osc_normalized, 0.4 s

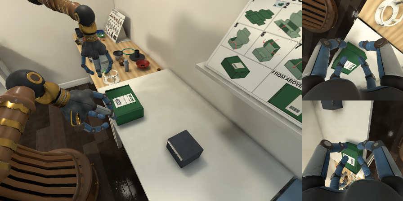R 503 -176 181, 62 -1 -79, -55 71 -44, 49, tips 0 -34 178, 34 0 179, 0 35 179, -34 0 179. L 556 168 188, 1 -1 -100, 18 98 -1, 60, tips 0 40 179, 40 0 179, 0 -40 179, -40 0 179. Base. Camera 473 -594 651, 36 62 -70, 88 -47 3

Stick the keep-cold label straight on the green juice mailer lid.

[-0.001, 0.003, 0.001, 0.000, 0.000, 0.000, 0.50, 0.000, 0.000, 0.000, 0.000, 0.000, 0.000, 0.000, 0.000, 0.000, 0.000, 0.000, 0.000, -0.031, 0.130, 0.029, 0.001, -0.004, 0.117, 0.39, 0.000, 0.000, 0.000, 0.000, 0.000, 0.000, 0.000, 0.000, 0.000, 0.000, 0.000, 0.000, 0.000, 0.000, 0.000]
